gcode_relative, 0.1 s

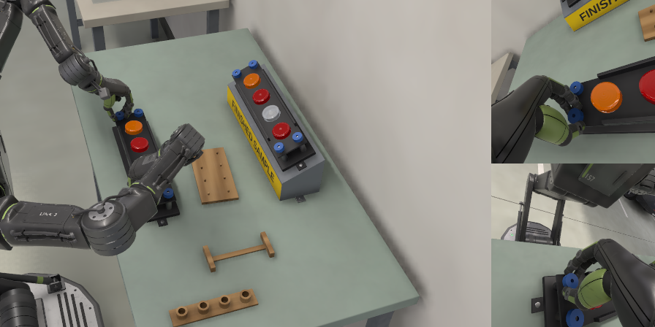R 411 -165 73, 0 -1 -100, -84 54 -1, 16, tips 13 30 124, 24 60 125, 5 61 125, -10 40 59, -21 40 53. L 414 165 71, -1 0 -100, -93 -38 1, 16, tips 16 -32 124, 25 -63 125, 6 -62 124, -9 -40 58, -21 -40 53. Base. Camera 211 -1257 1261, 28 66 -70, 94 -35 5

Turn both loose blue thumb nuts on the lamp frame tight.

T1 G91 G1 X-0.4 Y0.1 Z-0.1 A0.0 B0.1 C-10.8 S0.7
T1 M100 (little) -0.1 0.3 -1.4
T2 G91 G1 X-0.4 Y0.4 Z0.3 A0.0 B0.0 C-10.2 S1.1
